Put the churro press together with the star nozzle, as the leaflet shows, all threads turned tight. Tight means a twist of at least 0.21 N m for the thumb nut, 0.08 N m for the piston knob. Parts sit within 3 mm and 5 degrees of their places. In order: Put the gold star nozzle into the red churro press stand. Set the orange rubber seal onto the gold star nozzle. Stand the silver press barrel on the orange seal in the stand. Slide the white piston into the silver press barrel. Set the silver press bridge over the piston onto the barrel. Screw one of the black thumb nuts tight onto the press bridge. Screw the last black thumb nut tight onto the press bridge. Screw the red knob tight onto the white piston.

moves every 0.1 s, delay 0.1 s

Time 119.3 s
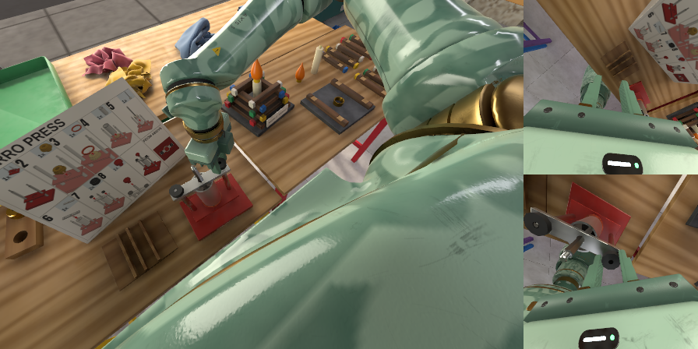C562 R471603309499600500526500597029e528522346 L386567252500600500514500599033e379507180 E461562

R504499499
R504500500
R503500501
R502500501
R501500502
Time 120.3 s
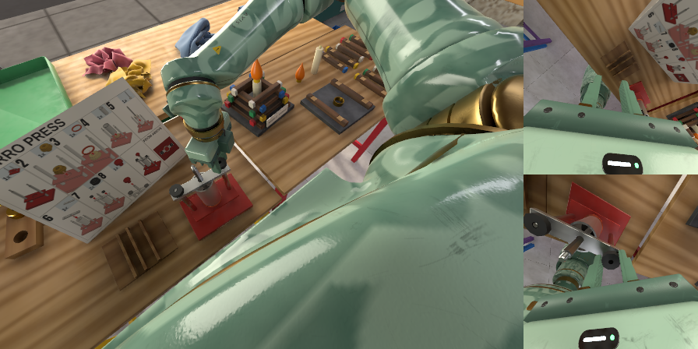C562 R471603309499600500526500597029e528523347 L386567252500600500514500599033e379508180 E461562

hold
R501503500
R501506500
R501506499
R501505499500503499500
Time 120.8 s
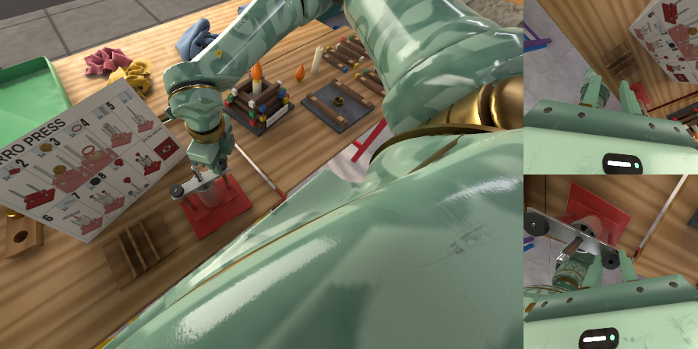C562 R471605309499600500526500596029e528524347 L386567252500600500514500599033e379507180 E461562

R502503499500521500500
R502503499500541500500
R502503499500552500500
R502503499499555500500
R501503498499555500500
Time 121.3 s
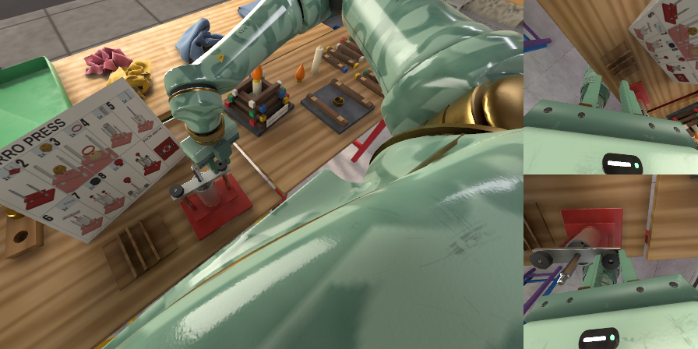C562 R471605309499600500581500558029e529528348 L386567252500600500514500599033e379508180 E461562

R501503498499554500500
R501503498499554500500
R501503498500555500500
R500503498500555501500
R500503498499554501500
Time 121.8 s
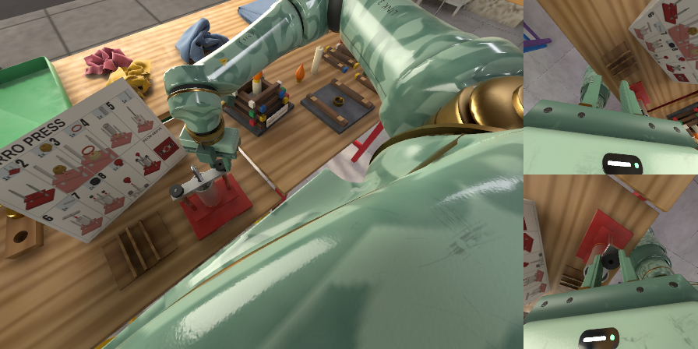C562 R471605309500600500594500465029e531535348 L386567252500600500514500599033e379508180 E461562

R500503498500554501500
R499503498500554501500
R499503499500555501500
R499503499500555501500
R499503499500554501500
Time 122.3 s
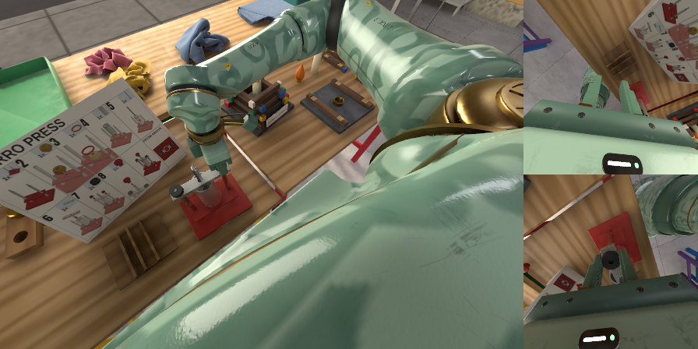C562 R471605309501600500523500403029e532543348 L386567252500600500514500599033e379508180 E461562

R499503500500554501500e504522497
R499503500500555501500
R499503500501555501500
R499503500501554501500
R499503501501554501500
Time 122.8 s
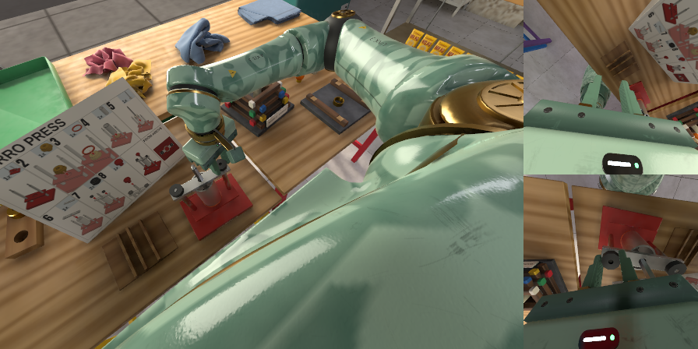C562 R471605309500600500432500426029e534552347 L386567252500600500514500599033e379508180 E461562

R499503501501555501500
R500503501501555501500
R500503501500555501500e501510497
R500503501500555501500e501503499
R501503501500555500500e501501500
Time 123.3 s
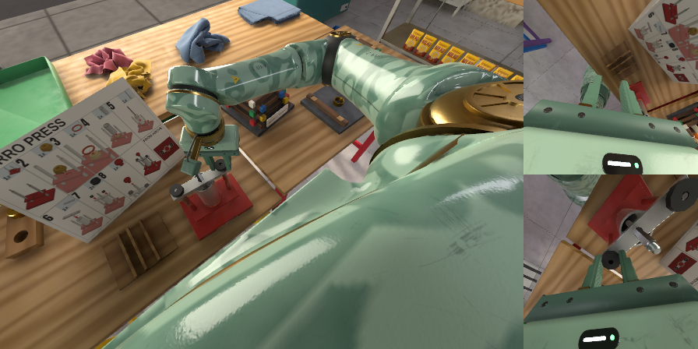C562 R471605309500600500403500525029e534558345 L386567252500600500514500599033e379508180 E461562

R501503501500555500500e501501500
R501503501500555500500
R502503501500551500500
R502503501500533500500e502508497
hold
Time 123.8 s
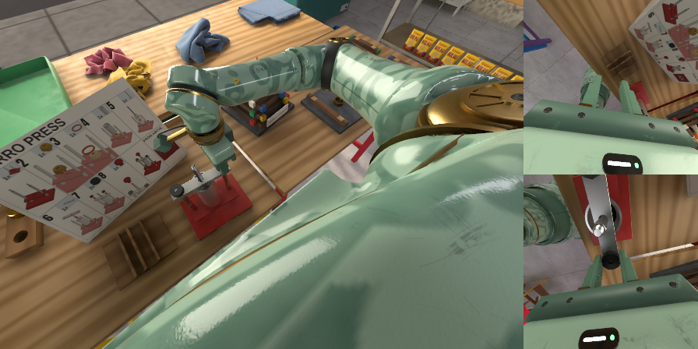C562 R471605309500600500447500585029e534560344 L387567252500600500514500599033e379507180 E461562

hold
R502503501501501500500
hold
hold
R502503501500500500514
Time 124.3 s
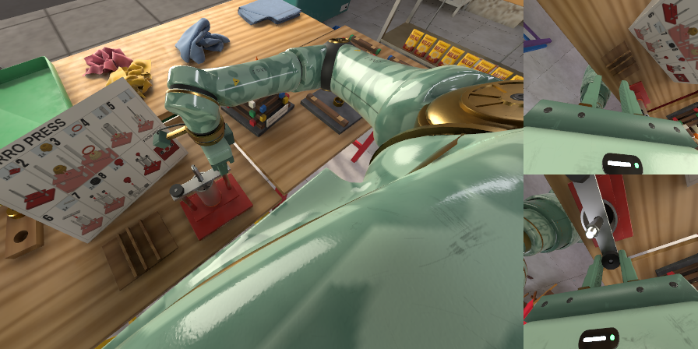C562 R471605309500600500449500586029e534560344 L386567252500600500514500599033e379508180 E461562

hold
hold
hold
R500499499501496500500
R500499499500478500500
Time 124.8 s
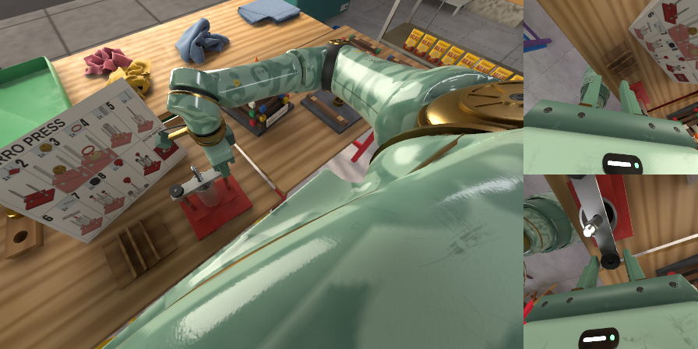C562 R471606309500600500447500585043e535560344 L386567252500600500514500599033e379507180 E461562

R500499500500459500500
R500499500500449500500
R500499500500446500500
R500499499500446500500
R501499500500446500500
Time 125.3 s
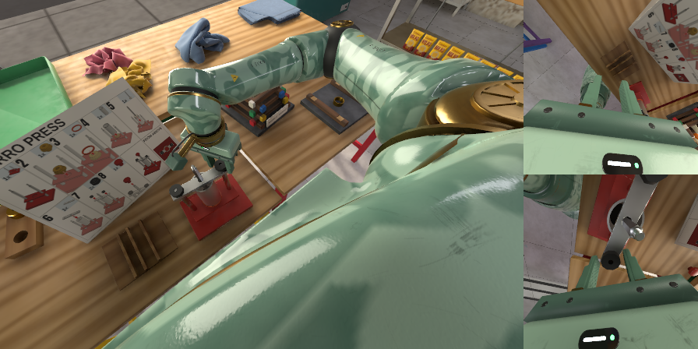C562 R471606309500600500401500514043e534552346 L386567252500600500514500599033e379507180 E461562

R501499500500446499500
R500499500500446499500
R500499499500446500500
R500499499500446500500
R500499500500447500500
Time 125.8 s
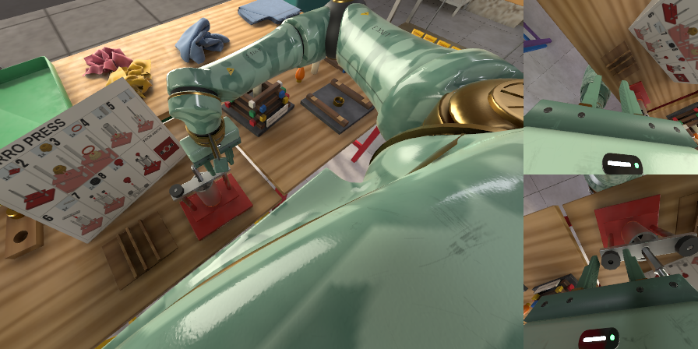C562 R471606309500600501441500419043e532543348 L386567252500600500514500599033e379507180 E461562

R500499500500447500500
R500499500500446500500
R500499500500446500500
R500499500500446499500
R500499499500446499500
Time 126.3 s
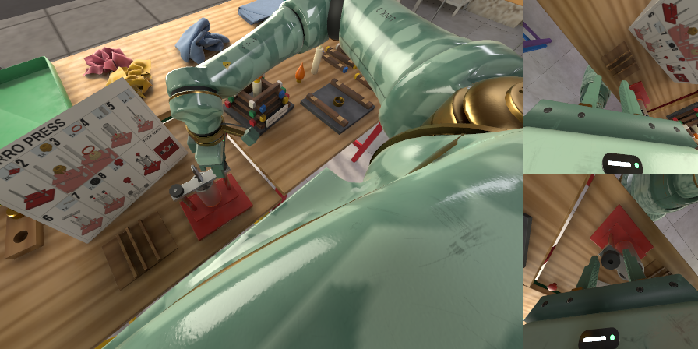C562 R471606309500600501525501403043e531535348 L386567252500600500514500599033e379507180 E461562

R500498499500446500500
R500498500499446500500
R500499500500446499500
R500500500500447500500
R500499499500447500500
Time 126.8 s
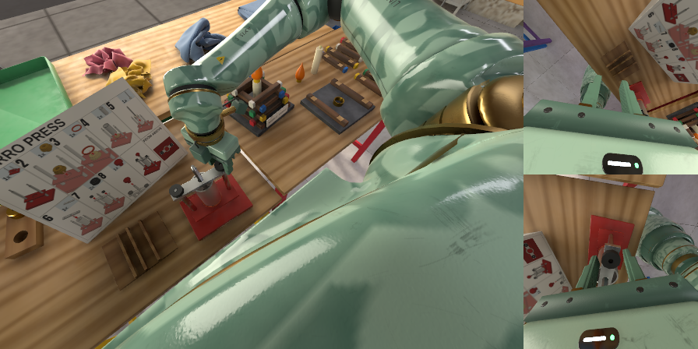C562 R471605309500600500597500476043e529528347 L386567252500600500514500599033e379507180 E461562

R501499500500446500500
R501499500500446499500
R500499500500446499500
R500499499500446500500
R500499499500446500500
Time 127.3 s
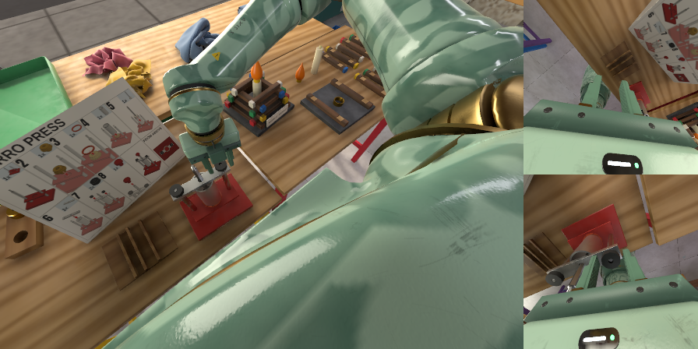C562 R471605309500600500580500560043e527521346 L386567252500600500514500599033e379507180 E461562

R501499500500446500500
R500499500500450500500
R500499500500468500500
hold
hold
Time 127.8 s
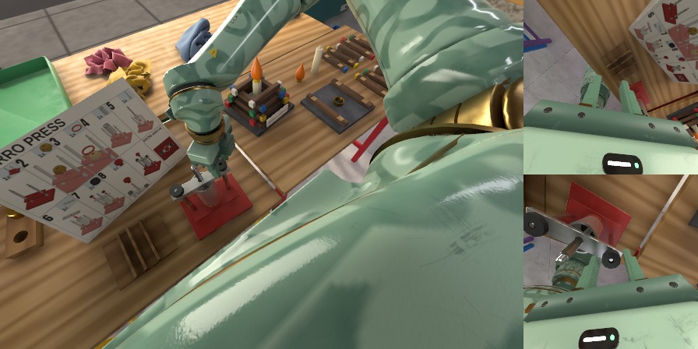C562 R471605309500600500525501597043e526517345 L386567252500600500514500599033e379507180 E461562

R500500500500500500460
R500500500500500500460
R500500499500500500468
hold
R500500499500504500500
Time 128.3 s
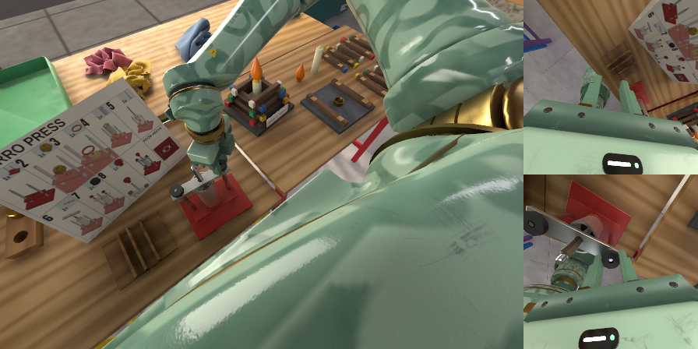C562 R471605309500600500524500597029e525517345 L386567252500600500514500599033e379507180 E461562

R500500499500522500500
R500500499500542500500
R500500499500552500500
R500500499500554500500
R500500499500555500500
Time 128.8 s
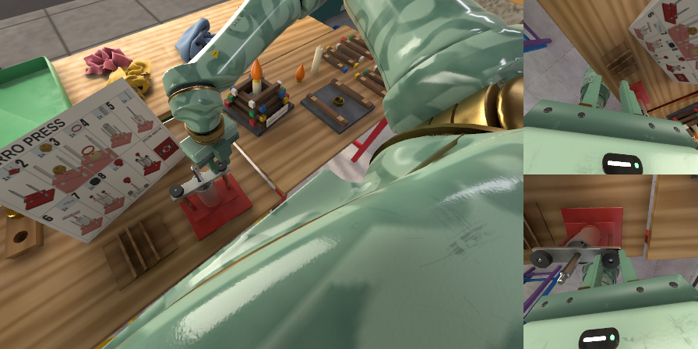C562 R471605309500600500586500551029e527521346 L386567252500600500514500599033e379507180 E461562

R500500499500555500500
R500500499500555500500
R500500499500554500500
R500500499500555501500
R500500499500555501500
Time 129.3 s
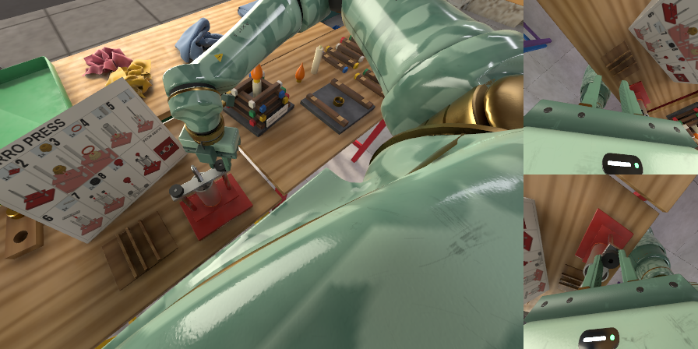C562 R471605309500600500590500457029e529528347 L386567252500600500514500599033e379507180 E461562

R500500499500555501500
R499500499500555501500
R499500499500554501500
R499500499500554501500
R499500499500555501500
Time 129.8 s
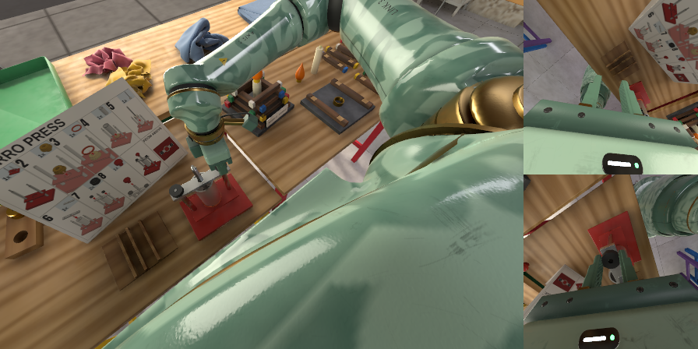C562 R471605309501600500514500401029e531535348 L386567252500600500514500599033e379507180 E461562

R499500499500555501500
R499500499500555501500
R499500500501555501500
R499500500501555501500
R499500500501554501500
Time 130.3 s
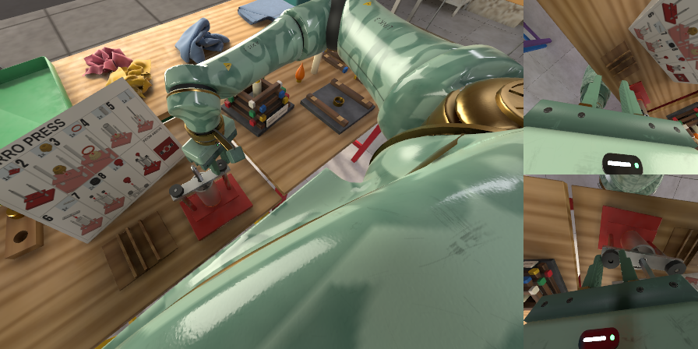C562 R471605309500600500432500427029e532543348 L386567252500600500514500599033e379507180 E461562

R499500500501554501500
R500500500501555501500
R500500500500555501500
R500500500500554501500
R500500500500554501500
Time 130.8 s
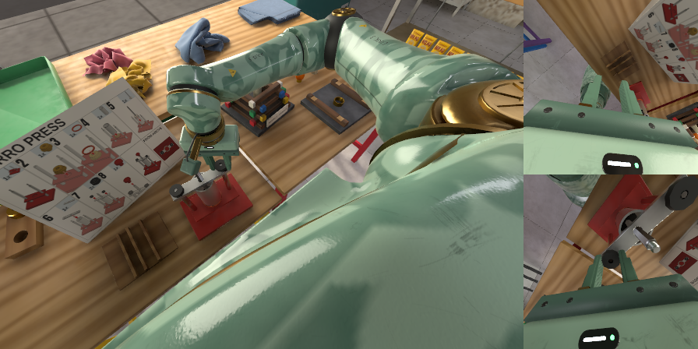C562 R471605309500600500403500525029e534552347 L386567252500600500514500599033e379507180 E461562

R500500500500554501500
R500500500501554501500
R500500500501550500500
R500500500500532500500
R501500500500512501500
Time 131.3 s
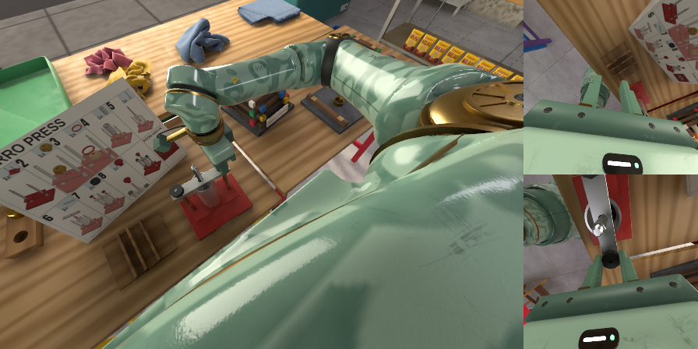C562 R471605309500600500449500586029e534559344 L386567252500600500514500599033e379508180 E461562

hold
hold
R501500500500500500514
hold
hold
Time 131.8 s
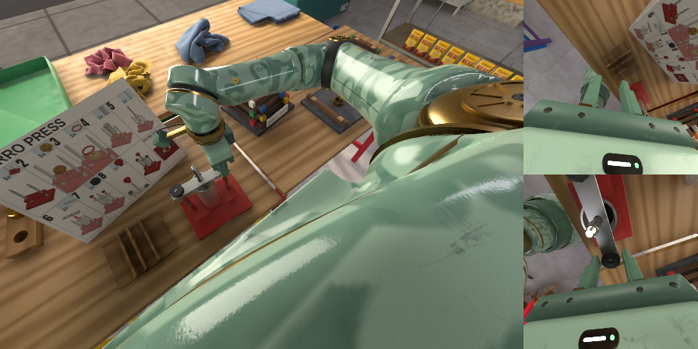C562 R471605309500600500449500586043e534559344 L386567252500600500514500599033e379508180 E461562

R500500499
R500500499500496500500
R500500499500478500500
R500500500500458500500
R500499500500448500500
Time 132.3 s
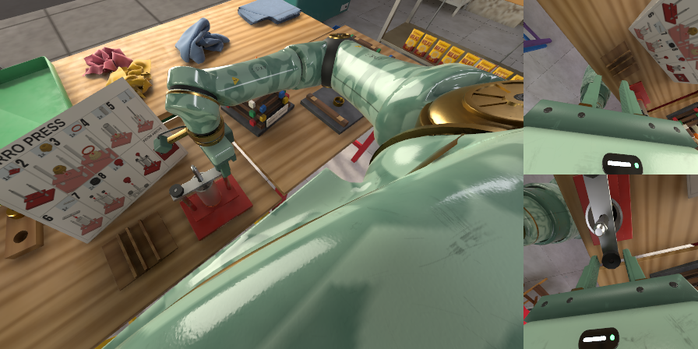C562 R471605309500600500426500567043e534557345 L386567252500600500514500599033e379508180 E461562

R500499500500446500500
R500499500500446500500
R501499500500446500500
R501499500500447500500
R500499500500446500500
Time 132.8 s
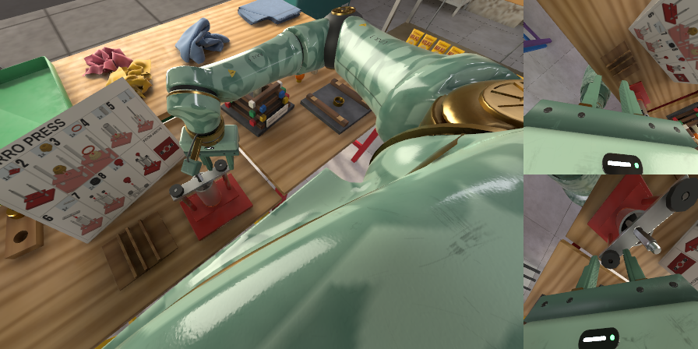C562 R471605309500600500403500475043e533548347 L386567252500600500514500599033e379507180 E461562

R500500500500446500500
R500500500500446500500
R501499499500447500500
R501499499500446500500
R500499500500446499500
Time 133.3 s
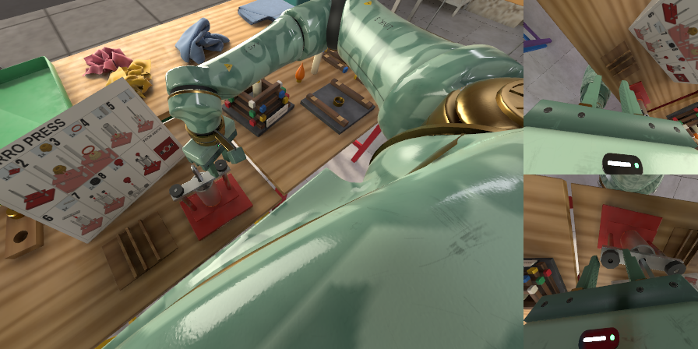C562 R471605309500600500467500406043e532540348 L386567252500600500514500599033e379507180 E461562

R500499500500446499500
R500499500500446500500
R500499500500446500500
R500499500500447500500
R500500500500447500500
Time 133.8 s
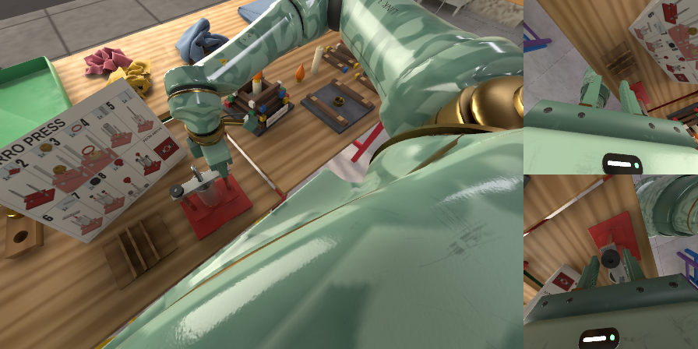C562 R471605309500600500567500426043e530532348 L386567252500600500514500599033e379507180 E461562

R500500499500446500500
R501499499500446500500
R501499500500446499500
R500499500500446499500
R500499500500446500500
